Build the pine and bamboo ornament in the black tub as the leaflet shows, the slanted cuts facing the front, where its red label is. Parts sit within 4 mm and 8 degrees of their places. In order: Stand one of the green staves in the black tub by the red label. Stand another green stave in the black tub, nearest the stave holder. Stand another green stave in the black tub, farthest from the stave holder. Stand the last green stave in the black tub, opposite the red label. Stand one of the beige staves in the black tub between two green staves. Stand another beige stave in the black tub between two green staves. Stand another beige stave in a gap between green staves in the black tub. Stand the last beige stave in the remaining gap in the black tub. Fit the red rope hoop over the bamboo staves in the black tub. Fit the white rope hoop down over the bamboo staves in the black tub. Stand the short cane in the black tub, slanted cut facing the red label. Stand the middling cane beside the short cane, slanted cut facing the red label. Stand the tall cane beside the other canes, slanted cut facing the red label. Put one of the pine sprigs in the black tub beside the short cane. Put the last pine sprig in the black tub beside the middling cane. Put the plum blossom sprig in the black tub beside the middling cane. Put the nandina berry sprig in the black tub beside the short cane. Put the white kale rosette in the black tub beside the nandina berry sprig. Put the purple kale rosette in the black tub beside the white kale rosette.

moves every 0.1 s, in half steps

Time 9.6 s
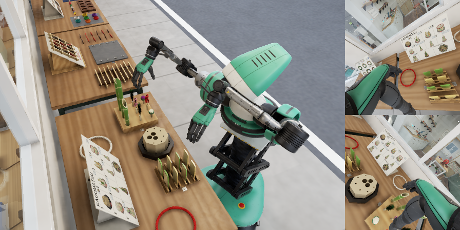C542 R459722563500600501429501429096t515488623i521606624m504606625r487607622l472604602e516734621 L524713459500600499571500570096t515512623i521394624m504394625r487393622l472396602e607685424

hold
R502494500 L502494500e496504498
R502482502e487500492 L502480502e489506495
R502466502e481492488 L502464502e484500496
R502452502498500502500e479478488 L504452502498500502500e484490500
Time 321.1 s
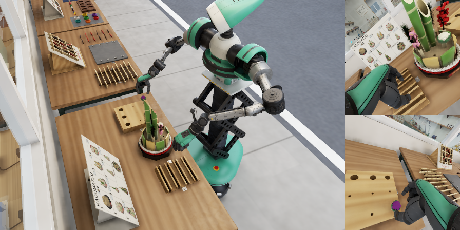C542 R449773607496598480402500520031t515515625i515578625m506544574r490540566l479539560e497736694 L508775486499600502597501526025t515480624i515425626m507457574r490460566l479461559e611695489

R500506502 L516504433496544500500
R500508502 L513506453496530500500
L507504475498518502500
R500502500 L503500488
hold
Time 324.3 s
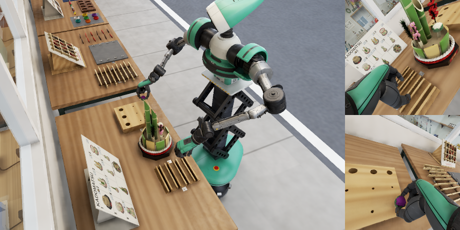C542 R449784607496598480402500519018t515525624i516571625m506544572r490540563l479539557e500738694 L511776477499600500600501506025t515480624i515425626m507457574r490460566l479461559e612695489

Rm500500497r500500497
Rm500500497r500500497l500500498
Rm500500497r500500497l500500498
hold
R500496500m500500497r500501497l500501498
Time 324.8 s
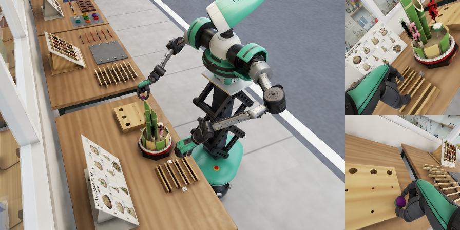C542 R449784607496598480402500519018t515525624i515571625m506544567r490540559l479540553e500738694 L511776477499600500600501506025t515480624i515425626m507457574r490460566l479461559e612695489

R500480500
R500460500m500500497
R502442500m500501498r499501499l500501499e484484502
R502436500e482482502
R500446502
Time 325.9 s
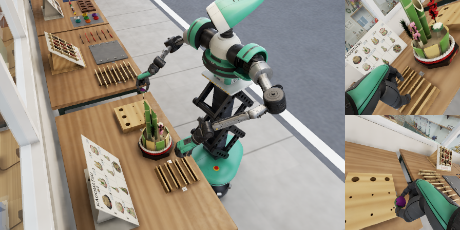C542 R449769607496598480402500519018t515525624i515571625m506545563r490543556l478541551e496734694 L511776477499600500600501506025t515480624i515425626m507457574r490460566l479461559e612695489

R505464491500502500500
R520460464500506500500
R538472434500508500500
R548480411500510500500
R549486407502512500500
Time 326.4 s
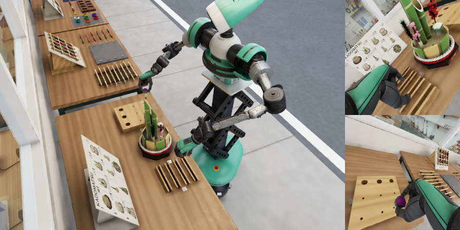C542 R455762596495598480403500524018t515525624i515571625m506545563r490543556l478541551e493742680 L511776477499600500600501506025t515480624i515425626m507457574r490460566l479461559e612695489

R541490422502510500500
R533492441500508500500e486508428
R530492449498504500500e444454459
R526492453498506500500e413410470
R526492449500508500500e410388456
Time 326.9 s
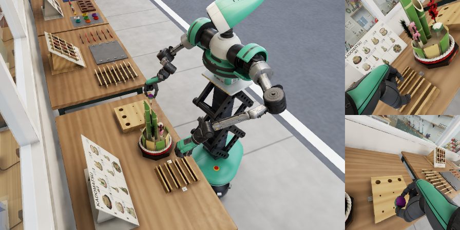C542 R464759579492598481405499531018t515525624i515571625m506545563r490543556l478541551e482737661 L511776477499600500600501506025t515480624i515425626m507457574r490460566l479461559e612695489

R533492439500510498500e428390429 L500500500
R540490428500510498500e450398408
R548488417500512498500e472412390
R551484409500512500500e494422379
R553486405500512500500e512438379
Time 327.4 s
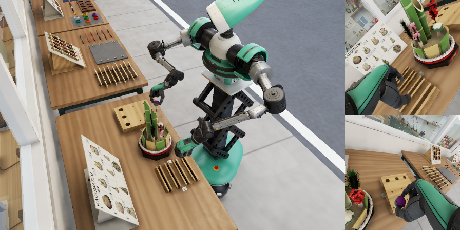C542 R474757560490598482409498541018t515525624i515571625m506545563r490543556l478541551e471713637 L511776477499600500600501506025t515480624i515425626m507457574r490460566l479461559e612695489

R553486405500512498500e527452382
R555488406498512498500e541458388
R553488405498512500500e553460391
R549488403498512500500e564472397
R539494404500512498500e573488408
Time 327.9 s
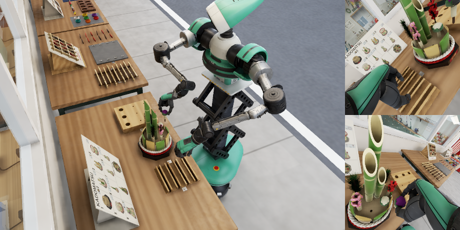C542 R487755535488598483414498551018t515525624i515571625m506545563r490543556l478541551e483702608 L511776477499600500600501506025t515480624i515425626m507457574r490460566l479461559e612695489

R516502413500512498500
R494508431498510500500
R483510456498506500500
R483508476498504500500
hold
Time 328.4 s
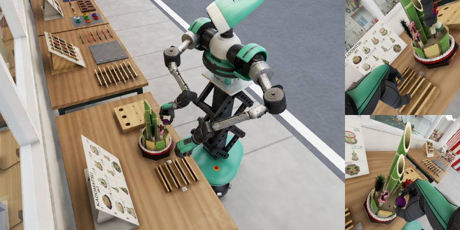C542 R487756519487598484418499558018t515525624i515571625m506545563r490543556l478541551e496702595 L511776477499600500600501506025t515480624i515425626m507457574r490460566l479461559e612695489

hold
hold
hold
hold
hold
R492510497
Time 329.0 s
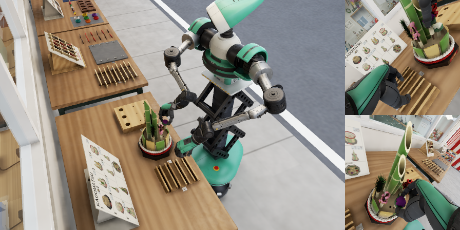C542 R487756519487598484418499558018t515525624i515571625m506545563r490543556l478541551e496702595 L511776477499600500600501506025t515480624i515425626m507457574r490460566l479461559e612695489

R484518496
R484526496
R488526499
R494524499
R496518500
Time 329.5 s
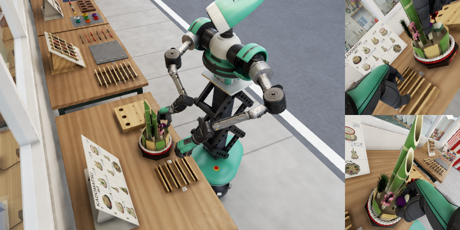C542 R484763518487598484418499558018t515525624i515571625m506545563r490543556l478541551e497705594 L511776477499600500600501506025t515480624i515425626m507457574r490460566l479461559e612695489

R500510500
hold
hold
hold
R500506502
R500514502
